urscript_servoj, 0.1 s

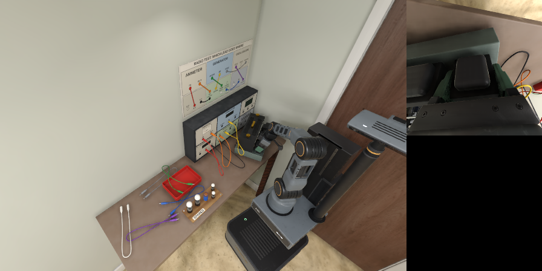R joints 118 -7 130 21 50 -72, -49 -317 95, 17 -27 -95, 85 53 0, 66. Torso joints 365. Base. Camera 767 246 1039, -40 -61 -68, -84 54 1
servoj([2.0539, -0.1291, 2.2653, 0.3661, 0.8679, -1.2584])
rq_move(76)
set_torso([0.365])
set_base([0.000, 0.000, 0.0000])

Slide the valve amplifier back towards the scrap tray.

servoj([2.0233, -0.1719, 2.2749, 0.3403, 0.8639, -1.2003])
rq_move(100)
set_torso([0.366])
set_base([0.000, 0.000, -0.0001])
